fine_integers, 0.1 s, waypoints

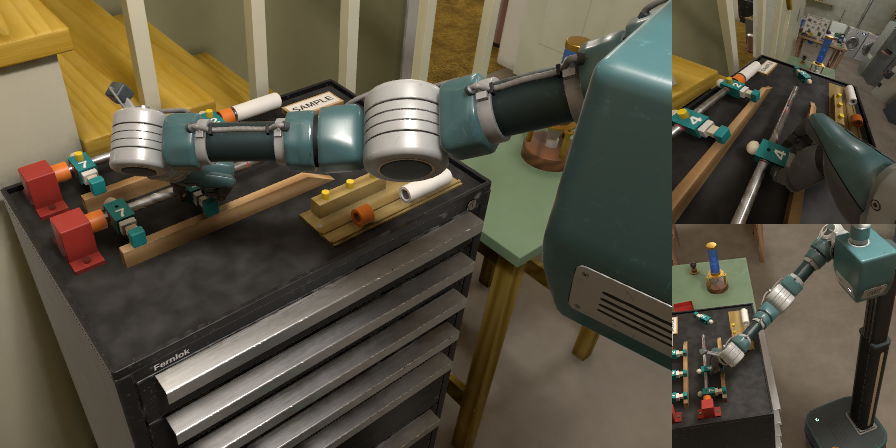R 679 -32 43, 39 -10 -92, -24 -97 0, 14, tips 15 25 124, 15 64 125, 7 45 63, -10 43 56, -22 42 51. Base. Camera 18 472 651, 47 -61 -64, -78 -63 2
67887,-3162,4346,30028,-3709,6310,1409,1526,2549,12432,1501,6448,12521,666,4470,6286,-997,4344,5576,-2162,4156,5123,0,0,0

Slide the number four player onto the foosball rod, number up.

67924,-3186,4458,30091,-3669,6231,55,1726,3849,12132,1701,5248,12221,661,4421,6355,-1030,4291,5587,-2083,4044,5261,-19,3,-5
